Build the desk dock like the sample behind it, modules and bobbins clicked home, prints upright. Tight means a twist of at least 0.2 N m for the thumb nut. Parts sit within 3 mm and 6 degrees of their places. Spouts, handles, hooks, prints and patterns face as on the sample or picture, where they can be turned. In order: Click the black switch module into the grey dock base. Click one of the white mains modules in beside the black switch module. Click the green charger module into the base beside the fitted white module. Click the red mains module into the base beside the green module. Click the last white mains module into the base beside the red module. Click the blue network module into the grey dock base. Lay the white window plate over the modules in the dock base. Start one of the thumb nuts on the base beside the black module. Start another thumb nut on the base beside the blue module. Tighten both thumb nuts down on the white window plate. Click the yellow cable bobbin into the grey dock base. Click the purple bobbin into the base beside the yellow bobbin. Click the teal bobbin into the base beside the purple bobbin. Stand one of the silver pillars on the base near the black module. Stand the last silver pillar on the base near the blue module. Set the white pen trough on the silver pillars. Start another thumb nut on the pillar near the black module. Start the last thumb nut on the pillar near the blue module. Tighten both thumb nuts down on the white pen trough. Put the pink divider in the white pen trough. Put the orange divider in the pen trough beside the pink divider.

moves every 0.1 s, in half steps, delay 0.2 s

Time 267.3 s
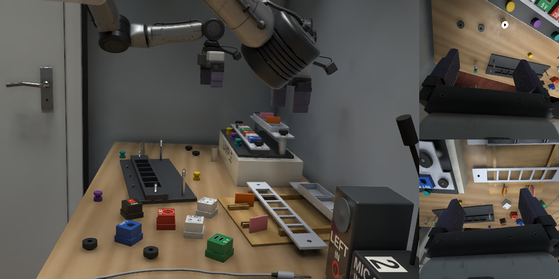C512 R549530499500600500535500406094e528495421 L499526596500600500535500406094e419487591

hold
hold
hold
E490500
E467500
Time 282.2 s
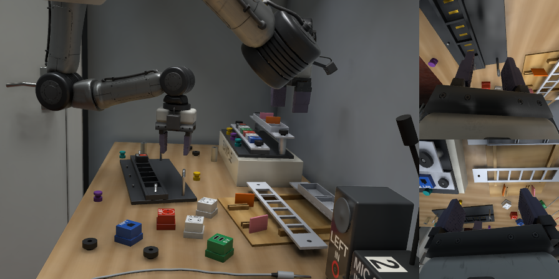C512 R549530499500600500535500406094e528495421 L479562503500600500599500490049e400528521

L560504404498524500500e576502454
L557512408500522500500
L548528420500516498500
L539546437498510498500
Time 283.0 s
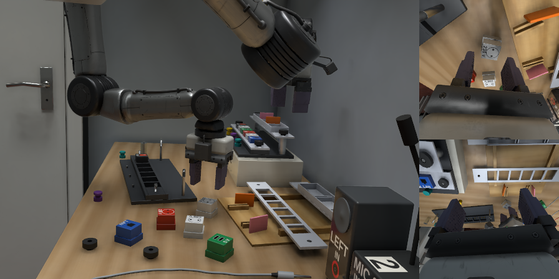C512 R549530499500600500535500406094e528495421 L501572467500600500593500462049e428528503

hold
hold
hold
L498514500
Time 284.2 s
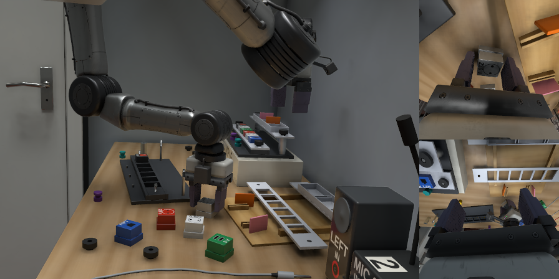C512 R549530499500600500535500406094e528495421 L502584467500600500592500462049e429528502

L500500500
hold
L500500500500500500460
L500500500500500500463
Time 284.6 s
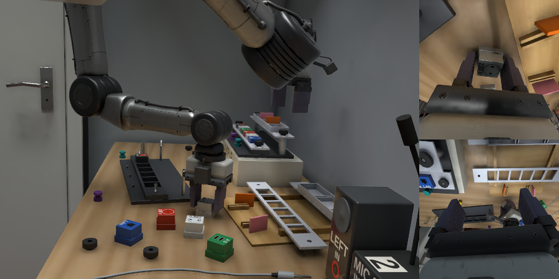C512 R549530499500600500535500406094e528495421 L502584467500600500592500462042e429528503

hold
hold
L500478500
L500454500
L498424504500496500500
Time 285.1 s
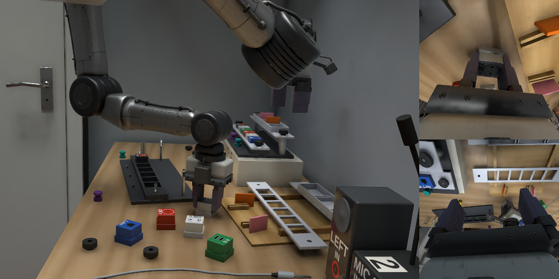C512 R549530499500600500535500406094e528495421 L502584467500600500592500462034e429528503

L491404513500492500500
L477400536500484500500e475502514
L461416559502478500500e462504525
L446446580502476500500e443506536
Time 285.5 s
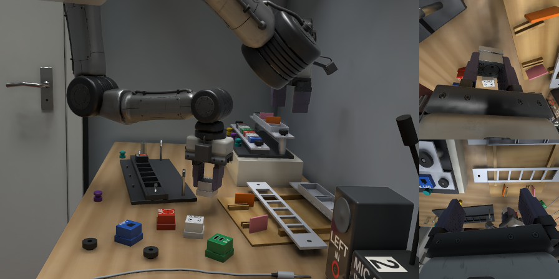C512 R549530499500600500535500406094e528495421 L501572467500600499593500464034e427529502

L436474593500476502500
L432490599500474502500
L432498601502474500500
L432502599502474500500e416490548
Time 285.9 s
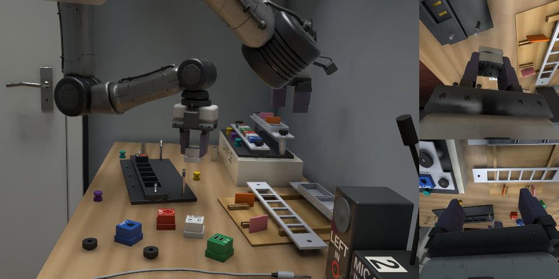C512 R549530499500600500535500406094e528495421 L490556483500600499598500481034e415530509

L432502599502474500500e418484548
L434500601500474500500e420480542
L434500599500474500500e421476538
L434504597502474502500e423472534
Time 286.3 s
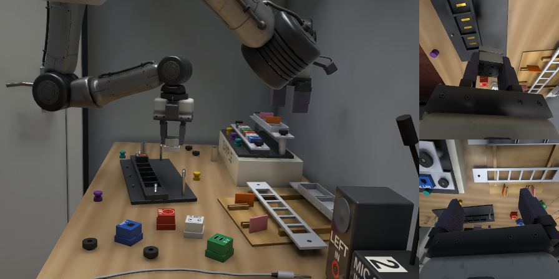C512 R549530499500600500535500406094e528495421 L476556505500600500600500500034e397527519

L436510593502476500500e427468530
L443528584500478500500e436470523
L450546570500482500500e449474516
L466562549500488500500
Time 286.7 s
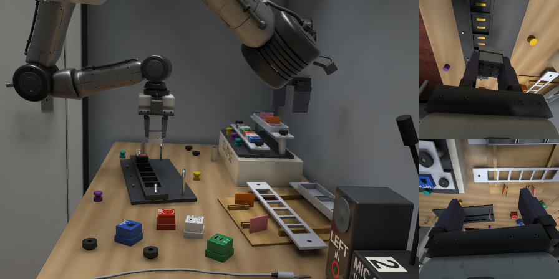C512 R549529499500600500535500406094e528495421 L462557525500600500598500519034e381522526

L480570530500494500500
L491564515502496500500
L496550506
L498528502
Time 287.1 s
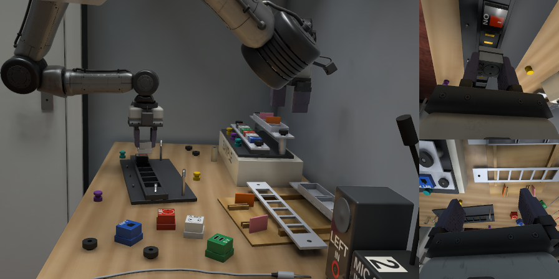C512 R549530499500600500535500406094e528495421 L454569537500600499596500528034e373518528

L500508500
hold
hold
L500502500
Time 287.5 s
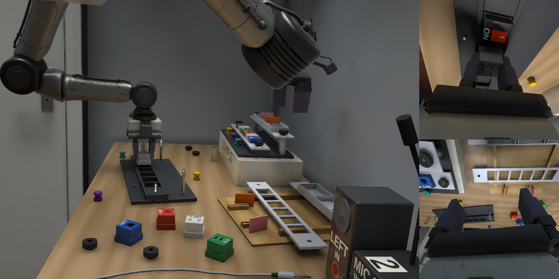C512 R549530499500600500535500406094e528495421 L453576538500600500596500529034e373518527

L500508500
L500512500
L502516500
L502522500
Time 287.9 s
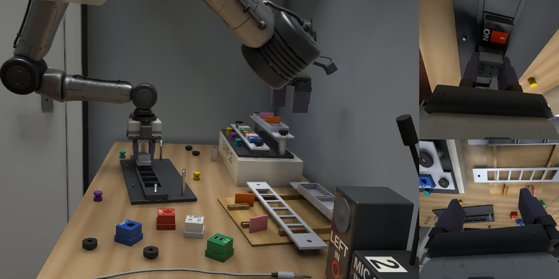C512 R549530499500600500535500406094e528495421 L453577538500600500596500529034e373518527

L500526500
L500530500
L500534500
L500532500
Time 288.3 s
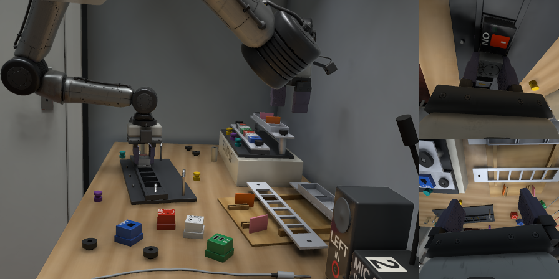C512 R548530499500600500535500406094e528495421 L454580538500600500596500529034e374518526

hold
L500518500
L500508500e499498508
L500504500500500500500
L500500500
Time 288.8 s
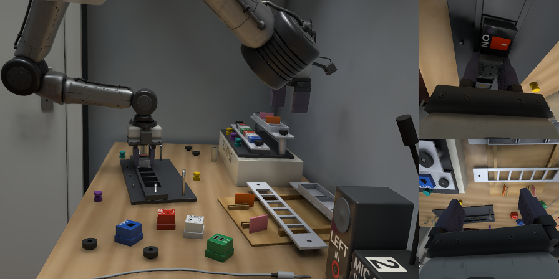C512 R548530499500600500535500406094e528495421 L454581538500600500596500529034e374519526

hold
hold
hold
L500500500500500500510
L500500500500500500508
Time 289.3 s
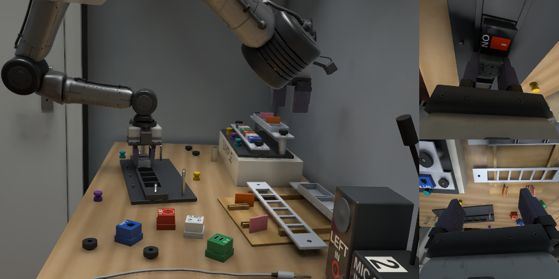C512 R549529499500600500535500406094e528495421 L454581538500600500596500529034e374518527

hold
hold
hold
hold
R498502496500500500460 L500498500
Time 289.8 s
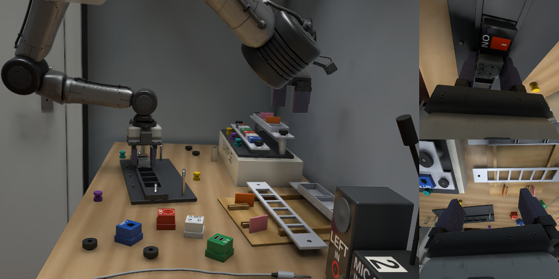C512 R549530499500600500535500406094e528495421 L454581538500600500596500529042e374518527

R491510481500500500460 L500480500
R481520462500498500460 L502460500500504500500
R465534435498492504460 L518450503500526500500
R455544412498484506500 L535450511500552500500
R452548402497478508500 L543462513500570500500
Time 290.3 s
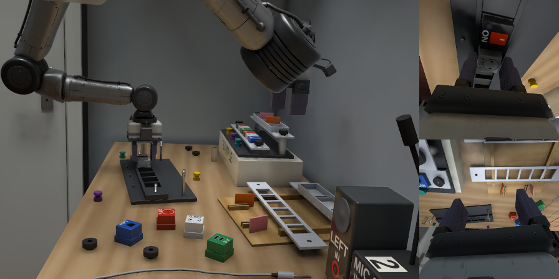C512 R547531495500600500536500407080e527497417 L454577538500600500596500528042e374518528

R450550400495472510500 L539476511500578500507
R446550397493470511500 L535486509500580500500
R446552397493470511500 L535490511500582500500
R448550398493470509500 L537492511500582500500
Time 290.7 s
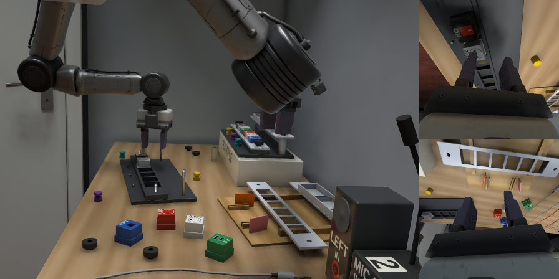C512 R538540478496600498547500412049e522503397 L461569540500600500599500489042e380517543

R448550398491470509500 L537492511500580500500
R448550398491470509500 L537492509498580500500
R448550398491470507500e478484420 L537492511498582500500
R450550400491472507500 L537494511500580500500
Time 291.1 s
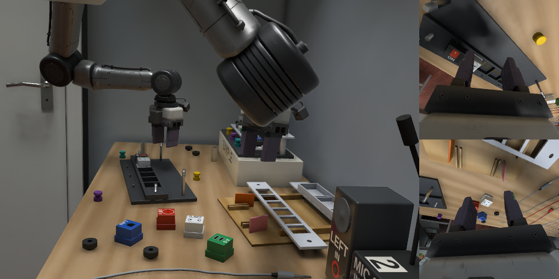C512 R525552454490599490568500426049e517504377 L469566542500600500570500429049e389513558

R454550402491474507500 L537494511500580500500
R455554412494480506500 L535494509500580500500
R462556425496486504500 L535494511500582500500
R474552448 L537494511500582500500
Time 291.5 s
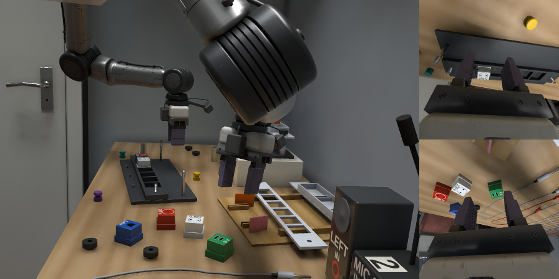C512 R515562435487598483580500441049e511500361 L476565544500600500525500403049e400509569

R486542471 L539492509500580500500
R495524490 L537492509500580500500
L535494511500582500500
L537494511500582500500
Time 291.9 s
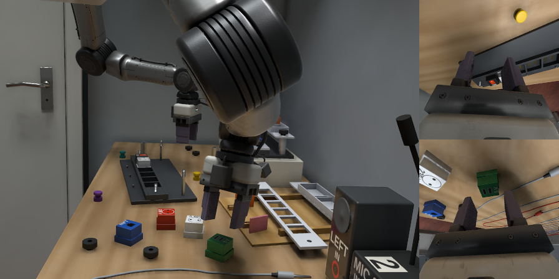C512 R508573420487597479585500448049e506499354 L484564546500600500466500406049e410504576

L541494511500580500500
L549492512498580500500
L557490515498572500500
L555488514500546500500
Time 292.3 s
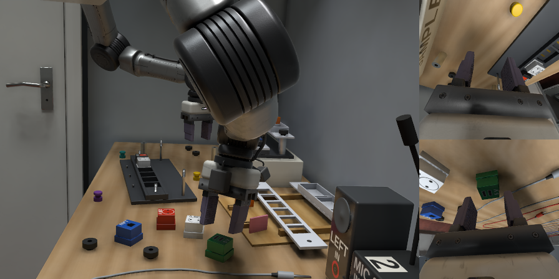C512 R508575420487597479585500448049e506500354 L493562549500600500415500448049e420500581

L545492512500520500500
L525496508500506500500
hold
hold
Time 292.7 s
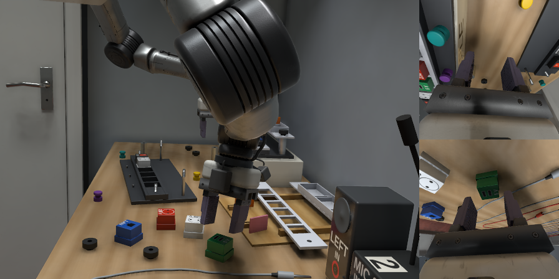C512 R508575420487597479585500448049e506500354 L504560552500600500402500482049e430498581

hold
R500514498
R500528500500502500500
R498536500
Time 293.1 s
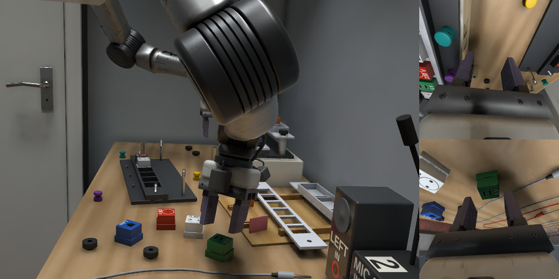C512 R508575420487597479585500448049e506500354 L505560552500600500402500482049e431498581

R500536500500502498460
R500524500500500498460
R500510500500500500460
hold
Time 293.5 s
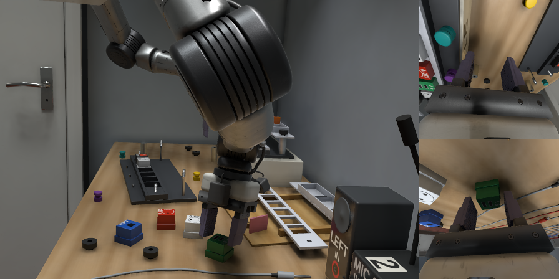C512 R508582420487597479585500447049e504502356 L505560552500600500402500482049e431498581

R500500500500500500460
R500500500500500500465
hold
hold
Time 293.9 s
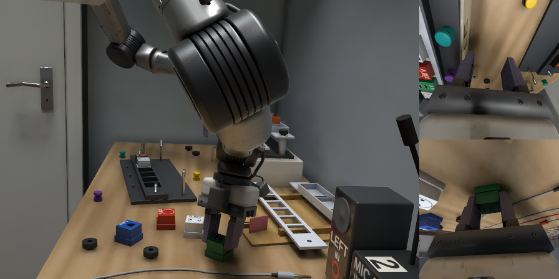C512 R508583420487597479585500447034e504503356 L505560552500600500402500482049e431498581

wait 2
R500476500
R500448500500496500500
R500416506500482500500
R495398518500466500500
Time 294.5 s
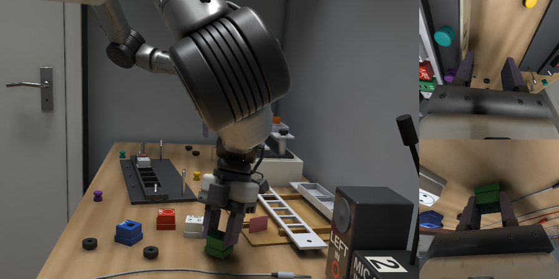C512 R508579420487597479585500447034e504502356 L505560552500600500402500482049e431498581

R483404539500444500500 L500500500
R471422560498424500500e544500552
R466450574498416500500
R468474578500414500500
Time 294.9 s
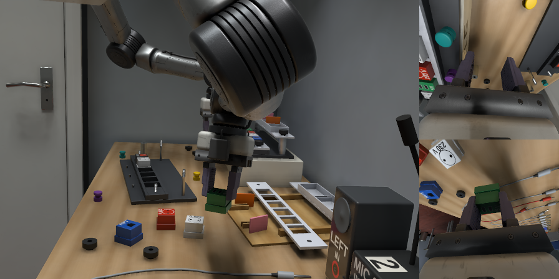C512 R505560425494597477597500476034e509497355 L506560552500600500402500482049e431498581

R466492578500414502500
R466498580500414500500
R466500580500416500500
R466500580500416500500
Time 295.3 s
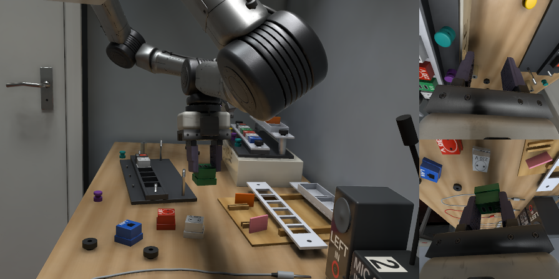C512 R498555441509597477592500539034e517501372 L505560552500600500402500482049e431498581

R466500580500414500500
R465500582500414500500e526490598
R463500581500414502500
R463498581500414502500
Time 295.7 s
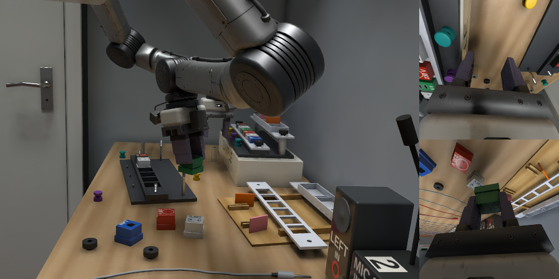C512 R491555459522597487551500586034e522503392 L505560552500600500402500482049e431498581

R461498581500414500500
R461500581500414500500
R461500581500414502500
R461498581500416502500
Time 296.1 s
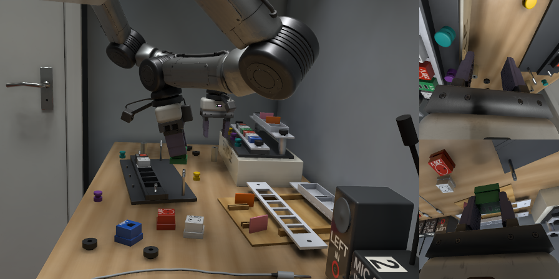C512 R483555476525597502490500599034e526499413 L505560552500600500402500482049e431498581

R460498581502416500500
R460500581502414500500
R460500579500414500500
R460498579500414500500
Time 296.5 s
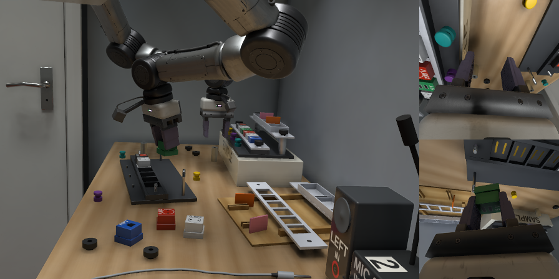C512 R475555491520597515439500579034e527492433 L506560552500600500402500482049e431498581

R458500581500414502500e480462573
R456506581500416502500e468498548
R456522581500422500500e450536528
R458542575500432500500e440544527
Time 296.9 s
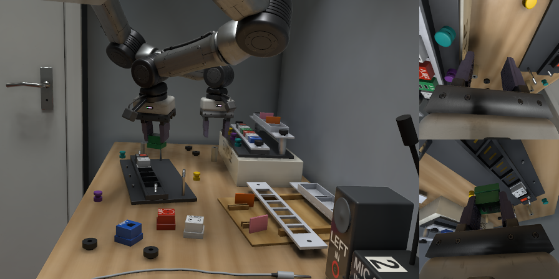C512 R466555511505597524402500519034e524483450 L506560552500600500402500482049e431498581

R467562560502450500500
R479574540502468500500e447538516
R491568517500484500500e454548494
R496554504e467540487
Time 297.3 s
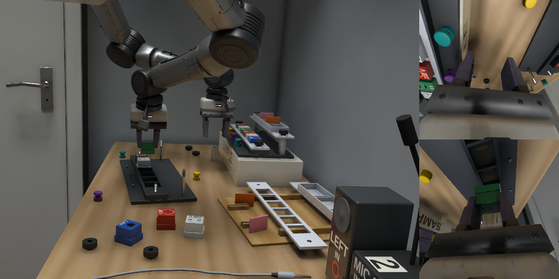C512 R458565526494597524403500475034e512489457 L505560552500600500402500482049e431498581

R500532498
hold
hold
hold
